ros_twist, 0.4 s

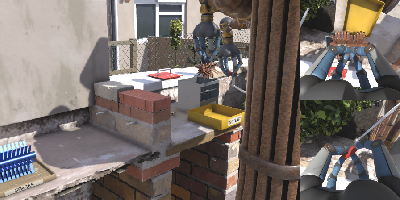R 681 -480 158, -4 -16 -99, 36 92 -16, 16, tips 0 -20 178, 39 0 178, 0 16 179, -37 0 178. L 520 -151 281, 1 -2 -100, -94 33 -2, 6, tips 0 16 177, 14 2 177, 3 -10 178, -7 1 179. Base. Camera -693 857 488, 84 -48 -25, -50 -87 -1

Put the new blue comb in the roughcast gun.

right_twist: {linear: {x: 0.000, y: 0.000, z: 0.000}, angular: {x: 0.00, y: 0.00, z: 0.00}}
right_gripper: {position: 0.002}
right_thumb: {thumb_x: 0.000, thumb_y: 0.000, thumb_z: 0.000}
right_index: {index_x: 0.000, index_y: 0.000, index_z: 0.000}
right_middle: {middle_x: 0.000, middle_y: 0.000, middle_z: 0.000}
right_ring: {ring_x: 0.000, ring_y: 0.000, ring_z: 0.000}
left_twist: {linear: {x: -0.161, y: 0.057, z: -0.068}, angular: {x: -0.14, y: 0.20, z: 0.47}}
left_gripper: {position: 0.000}
left_thumb: {thumb_x: 0.000, thumb_y: 0.000, thumb_z: 0.000}
left_index: {index_x: 0.000, index_y: 0.000, index_z: 0.000}
left_middle: {middle_x: 0.000, middle_y: 0.000, middle_z: 0.000}
left_ring: {ring_x: 0.000, ring_y: 0.000, ring_z: 0.000}
cmd_vel: {linear: {x: 0.000, y: 0.000}, angular: {z: 0.000}}
